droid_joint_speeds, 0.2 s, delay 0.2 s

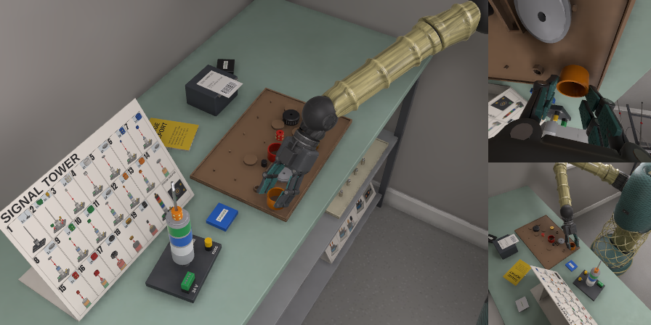R joints 117 41 57 112 -63 -34 -21, 724 -19 48, 16 58 -80, -97 26 0, 49. Torso joints 517. Base. Camera 307 757 1122, 37 -57 -74, -84 -54 0

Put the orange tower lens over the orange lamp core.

[0.05, 0.01, 0.03, 0.00, 0.05, -0.06, -0.01, 0.66, 0.001, 0.000, 0.000, 0.00]
